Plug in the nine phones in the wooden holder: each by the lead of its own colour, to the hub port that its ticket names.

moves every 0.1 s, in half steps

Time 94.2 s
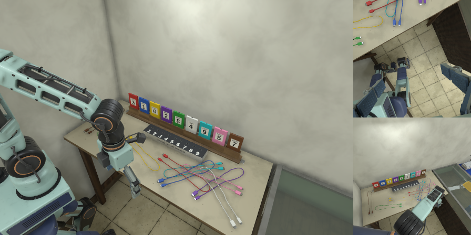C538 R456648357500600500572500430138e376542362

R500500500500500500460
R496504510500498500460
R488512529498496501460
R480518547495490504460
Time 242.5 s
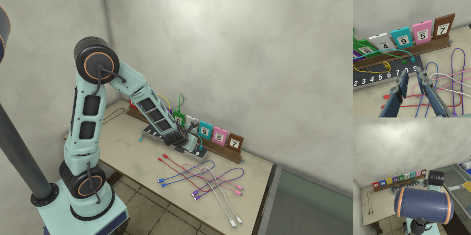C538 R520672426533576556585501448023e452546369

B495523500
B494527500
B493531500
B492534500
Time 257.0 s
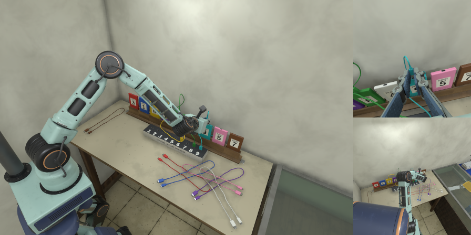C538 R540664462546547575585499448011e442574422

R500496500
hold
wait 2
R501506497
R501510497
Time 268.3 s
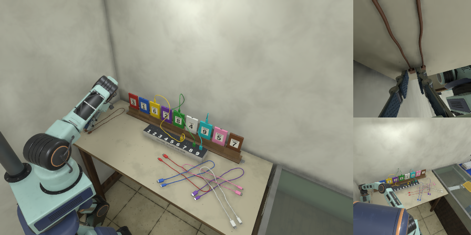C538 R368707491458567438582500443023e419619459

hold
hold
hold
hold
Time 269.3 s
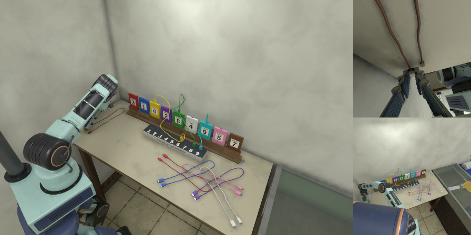C538 R368702491458567439582500443015e420616459

R513418495507500495500
R535412490510498494500
R559422481512498493500e539416452
R583444475515500490500e550418441
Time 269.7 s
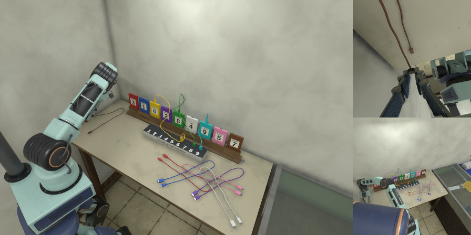C538 R375685489462573444583500444015e425597451

R597468472519500488500
R602484470522500485500
R602490470524498484500
R603490467526498483500
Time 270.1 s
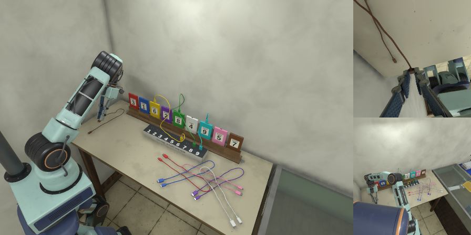C538 R397680483469585458583502444015e435580436

R606492468527500481500
R605490466529500480500e510432412
R601490468530498479500e503438410
R605492466532498477500
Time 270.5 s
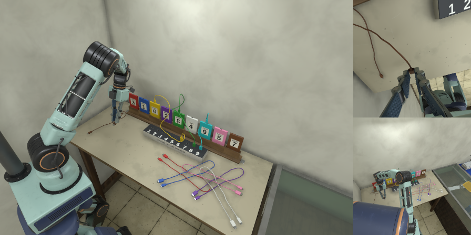C538 R420678476482596478583503445015e437565416

R603492467530500477500
R603492467530500479500
R601494468530498479500
R601494466532498478500
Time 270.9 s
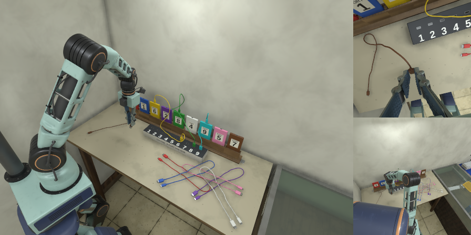C538 R443677469497600502584503446015e433554398

R605494466532500477500
R605494466530500477500
R603494467529500480500
R605496466529500480500e506496446
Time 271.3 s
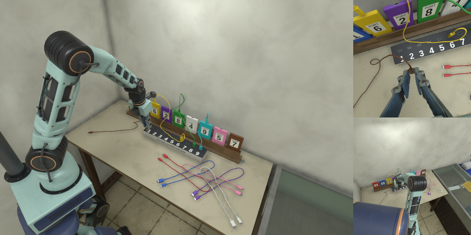C538 R465676463513596525585503447015e429550386

R607496466529500480500
R605496466527500481500
R602496470523500482500
R604498469520500485500
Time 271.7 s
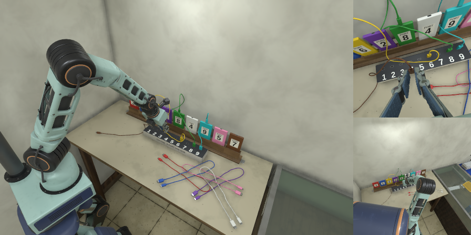C538 R488675456525587543585502447015e435552374

R607500470518500486500
R604516475516500487500
R594534482515500490500
R566550493
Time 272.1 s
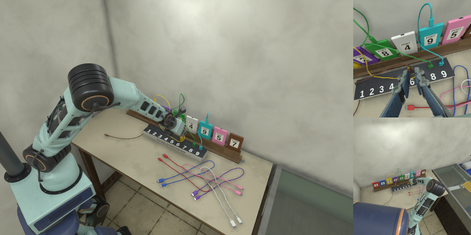C538 R510678451532578554585501448015e450563362

R539558501505502496500
R516550507501502497500
R505536507
R500520504
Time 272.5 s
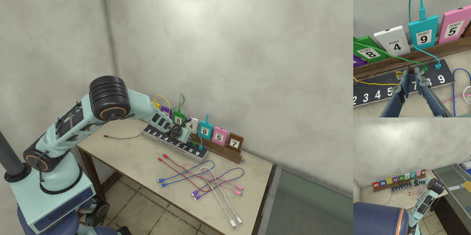C538 R516689452533576555585501448015e457570365

hold
R498500501
hold
hold
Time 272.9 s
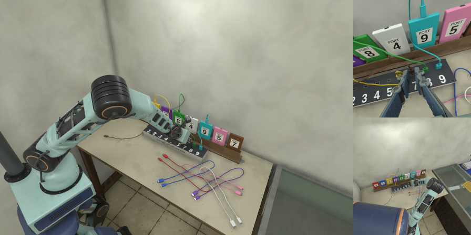C538 R516690452533576555585501447015e458570366

R499508503
R497516503503500501500
R499518503
R500514500
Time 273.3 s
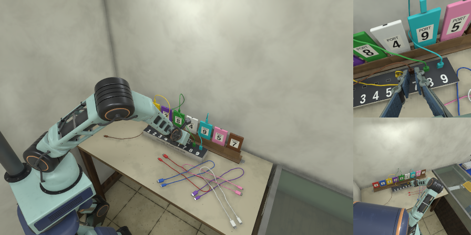C538 R516692452533576556585502447015e459572367

R498512501
R498512501
R498510501
hold
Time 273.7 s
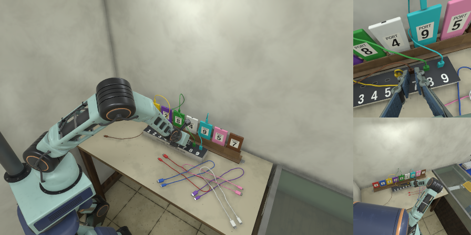C538 R516694452534575556585501447015e460572367

R500506500
hold
R500508500
R500512500
R500518500
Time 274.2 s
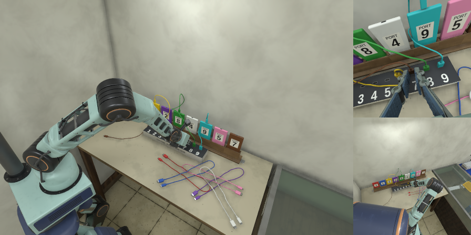C538 R516694452534575557585501447015e460573367

R499524498
R499528498
R497530499
R497524499
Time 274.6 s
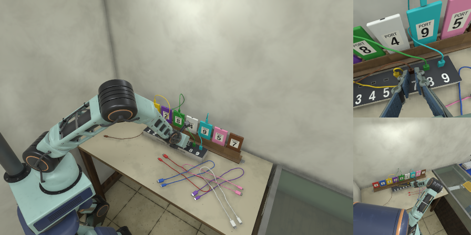C538 R516695452535574558585501447015e461574368

hold
hold
R499514498
R500506500
R500500500
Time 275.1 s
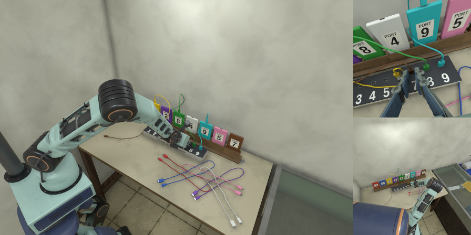C538 R516695453534575557585501447015e461573368

R498498501
R498496501
hold
hold
R499496498500500500510
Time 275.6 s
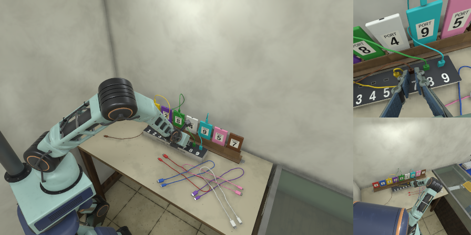C538 R516695453533576556585501447015e461573368

R499496498500500500508
hold
hold
hold
hold
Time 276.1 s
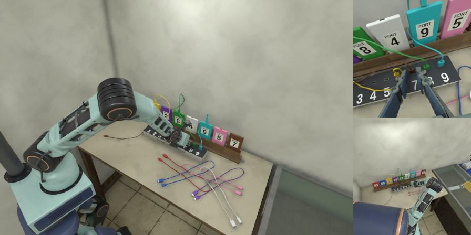C538 R516695452533576556585501447023e460573368

R495490493500500500497
R485476484
R469462476501500504500
R448456478502502510500
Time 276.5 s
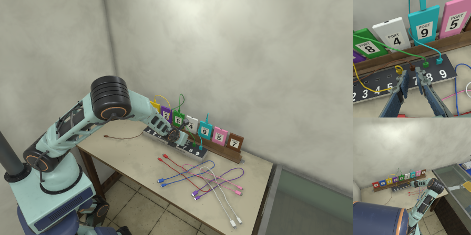C538 R512690449533576556585503447020e457569364

R427464490501506519500
R412476507503510529500
R413488515503514533500
R421496519502514536500
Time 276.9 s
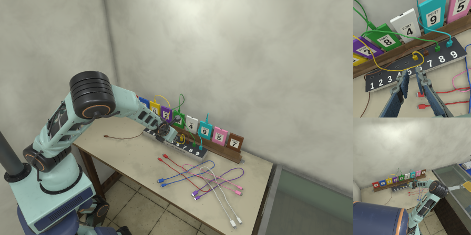C538 R495684449522581555579518441020e449563359

R429500522500514537500
R435502520500514537500
R441500519499514535500
R443500519496514534500
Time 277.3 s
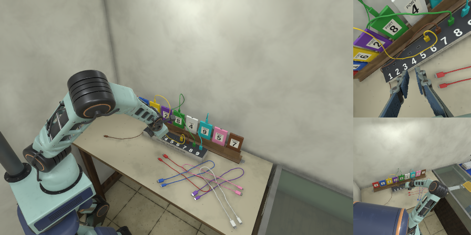C538 R481684453506585552564537433020e449563359

R445500518494514535500e511508506
R447500517494516535500e514510507
R448500516493516535500e512508513
R448500516492516533500e511506517
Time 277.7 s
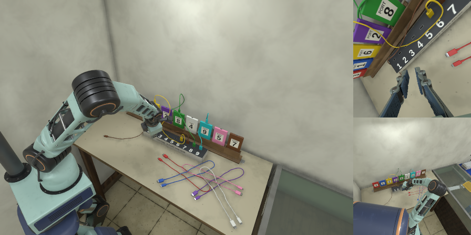C538 R469684457490587548545547424020e451564362

R448500516491516532500
R448500516489516532500
R448502516489514532500
R448502516487514531500
